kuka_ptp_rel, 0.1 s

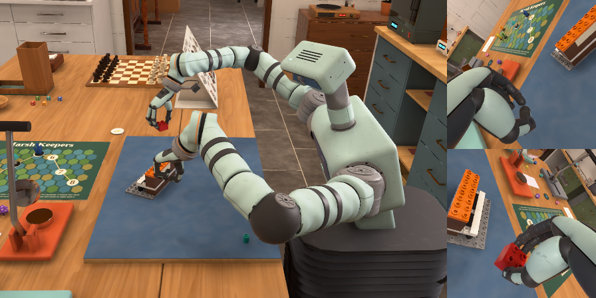R joints 120 78 -86 91 124 -66 22, 646 -220 159, -1 0 -100, 81 58 -1, 26, tips 13 19 104, 21 58 105, 5 58 105. L joints 112 71 -66 110 106 -87 73, 589 131 168, 0 0 -100, -94 35 0, 0, tips 15 -31 90, 16 -48 92, 5 -36 62. Torso joints 92. Base. Camera 485 1020 775, -3 -87 -50, -100 2 3

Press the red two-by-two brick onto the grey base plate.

R: PTP_REL {A1 -0.91, A2 -3.17, A3 1.55, A4 -3.33, A5 2.37, A6 -0.92, A7 -4.47}
R: GRIP(11.4)
